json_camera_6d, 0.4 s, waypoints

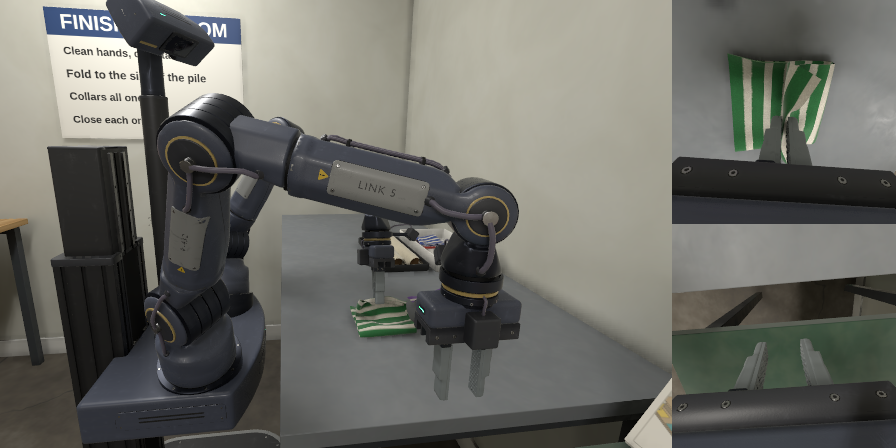R 154 202 448, -2 97 22, 99 -2 15, 36. L 97 169 817, 2 100 -3, 14 -4 -99, 5. Base. Camera 401, 1 -97 -22
{"right": {"position": [0.154, 0.202, 0.448], "rotation": [-0.148, -0.224, 0.963, 0.989, -0.019, 0.148], "gripper": 0.036}, "left": {"position": [0.097, 0.169, 0.817], "rotation": [0.990, -0.018, 0.143, 0.142, -0.038, -0.989], "gripper": 0.005}, "base": [0.000, 0.000, 0.000]}

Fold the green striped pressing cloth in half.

{"right": {"position": [0.154, 0.202, 0.448], "rotation": [-0.148, -0.222, 0.964, 0.989, -0.018, 0.147], "gripper": 0.036}, "left": {"position": [0.094, 0.182, 0.841], "rotation": [0.989, -0.017, 0.144, 0.143, -0.066, -0.988], "gripper": 0.006}, "base": [0.000, 0.000, 0.000]}
